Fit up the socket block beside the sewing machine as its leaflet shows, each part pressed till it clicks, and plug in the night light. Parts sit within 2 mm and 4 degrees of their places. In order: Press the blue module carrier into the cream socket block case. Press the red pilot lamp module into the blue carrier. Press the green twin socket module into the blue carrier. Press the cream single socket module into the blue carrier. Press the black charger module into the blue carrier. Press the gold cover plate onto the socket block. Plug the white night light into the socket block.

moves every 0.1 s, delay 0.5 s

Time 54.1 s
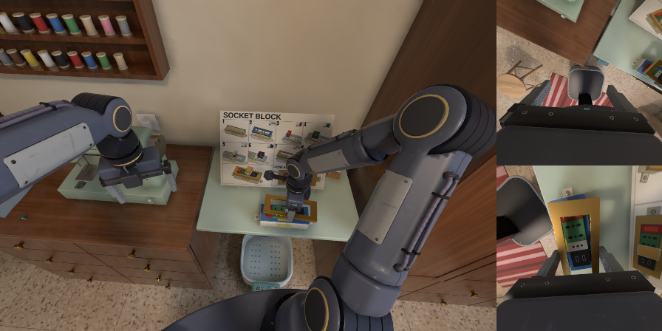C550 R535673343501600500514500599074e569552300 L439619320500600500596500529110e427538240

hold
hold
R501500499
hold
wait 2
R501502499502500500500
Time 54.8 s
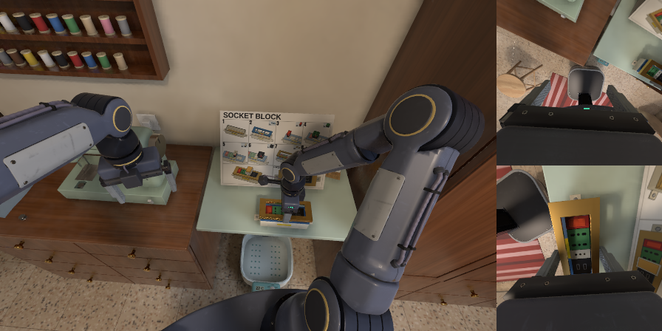C550 R532676342500600500507500600074e568554303 L439619320500600500596500529110e427538240

R501504499505500501500
R502505498506500501500
R502505497506500501500
R501505498506500501500
R500505498
R500506498
R499505500
R498504501
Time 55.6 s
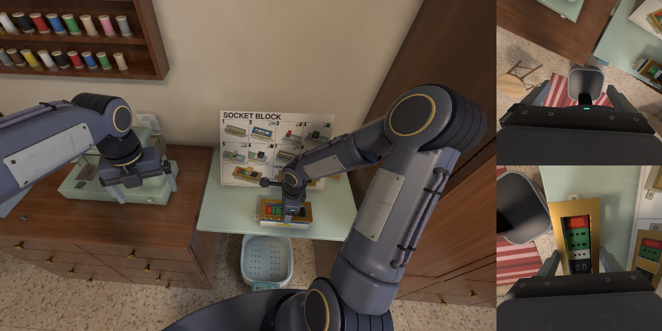C550 R533677342499600505507495600074e567553302 L439619320500600500596500529110e427538240

R499504500496500499500
R500505499493500498500
R501506499493500498500
R501505498496500499500
R501505498
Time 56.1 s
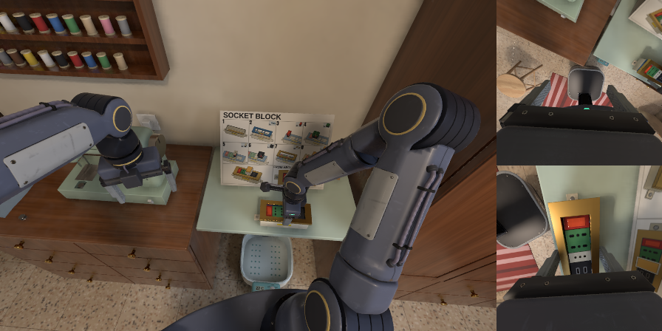C550 R533680342497599510507490599074e565553303 L439619320500600500596500529110e427538240

R501505498500500500500
R501506498
R501508499
R501509498
R501511498
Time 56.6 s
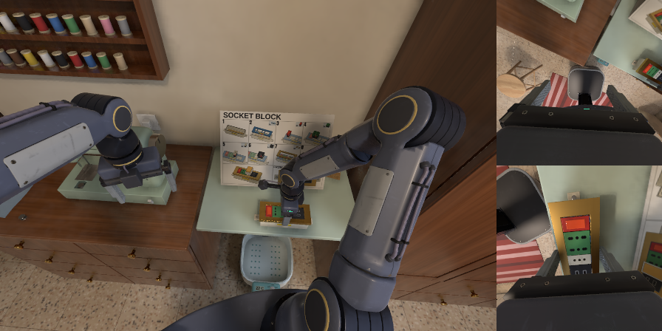C550 R533682342500600500507500600074e567557307 L439619320500600500596500529110e427538240

hold
hold
hold
R501506499
R501503499
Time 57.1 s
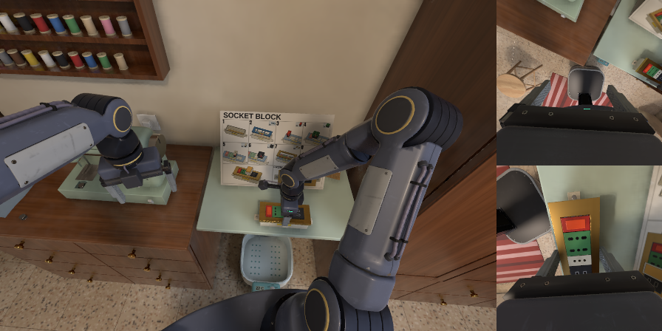C550 R533683343500600500507500600074e567558309 L439619321500600500596500529110e427538240

R501500499
R501499499
R501498499
hold
hold
R500500497
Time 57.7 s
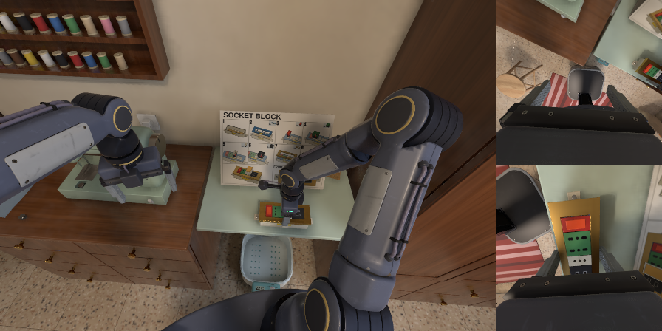C550 R533682343500600500507500600074e566557308 L439619321500600500596500529110e427538240

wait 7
R499501497500500500510
hold
hold
hold
hold
hold
R501498499
R503489500500501500500
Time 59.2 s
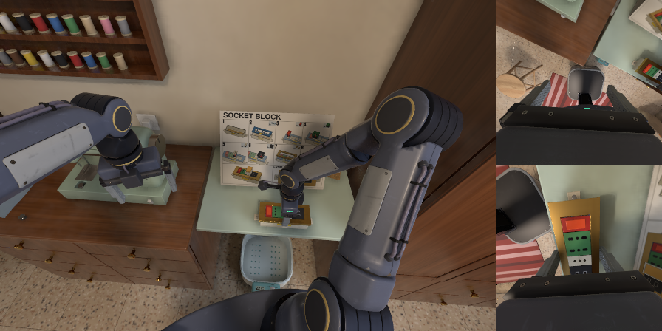C550 R532683342500600500507500600074e566557308 L439619320500600500596500529110e427538239

R506482503500503500477
R514483508500509499500
R522487514501516500500
R532490521501523500500
R539490525500528500500
R542490527500531500500
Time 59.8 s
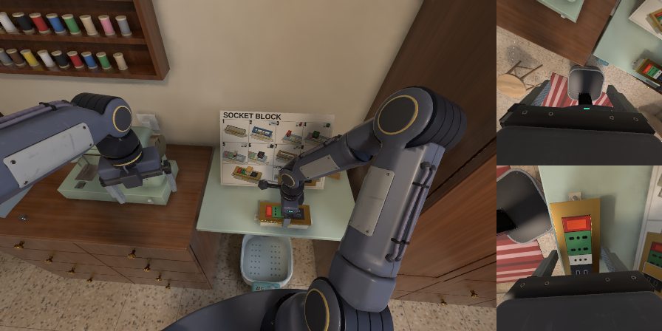C550 R533680342500600500508500600084e567556306 L440619320500600500596500529110e427538239

R542490527500531500500
R542490527500532500500
R543490527500532500500
R543490527500531499500
R541490526500531499500
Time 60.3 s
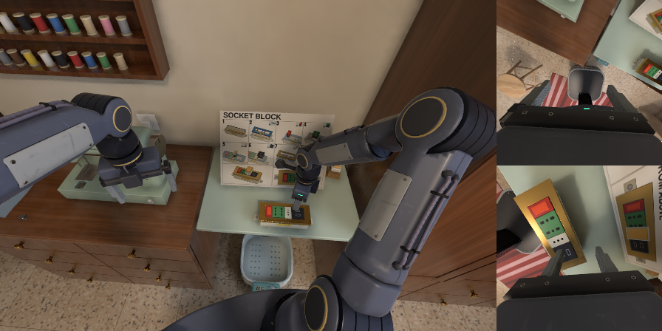C550 R546673352500600500541500591061e572554301 L439619320500600500596500529110e427538240

R542490527501531500500
R542491528501530500500
R538494529500528500500
R531500531500523500500
R520509532501514499500
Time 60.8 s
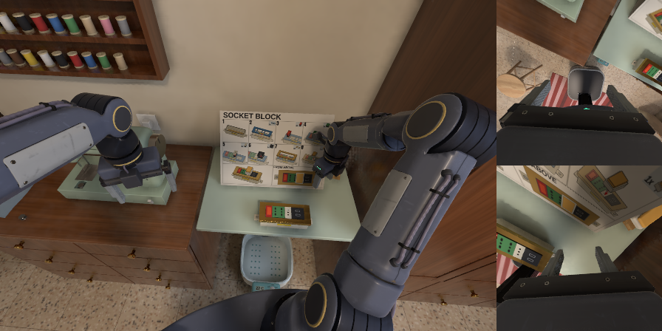C550 R569667368500600500586500551061e576557302 L439619320500600500596500529110e427538240

R510516530501506499500
R504519525
R501519517500500500500
R500518508
R500516502
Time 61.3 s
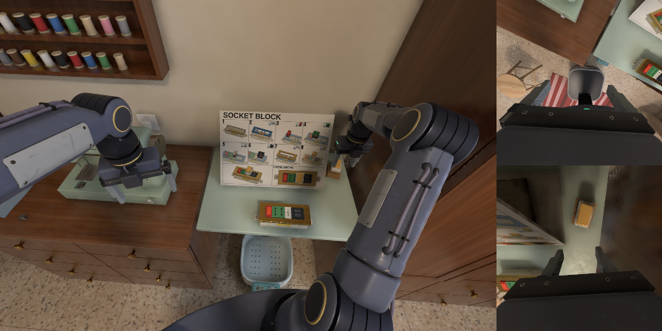C550 R590663385499600499600501500061e579567311 L439619320500600500596500529110e426538239

hold
R499502497
hold
hold
hold
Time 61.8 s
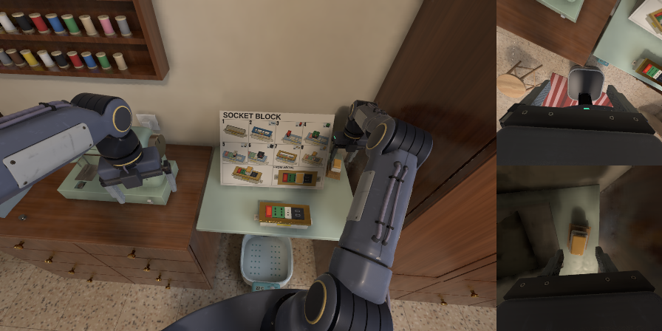C550 R593673398500600499600500494061e578583322 L439619320500600500596500529110e426538239

hold
R499500496
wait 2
R499500497501501500500
R499503496501506500500
R500506496500509500500
R500508497500507500500
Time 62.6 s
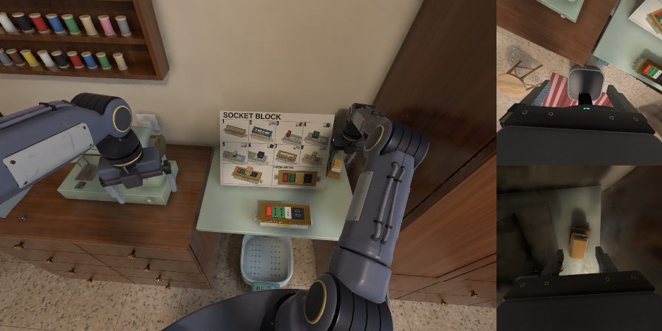C550 R593675399500600500600500494061e578584323 L439619320500600500596500529110e426538239

R500508497
R500508496
R499508496
R499508496
R499508497
R500508497
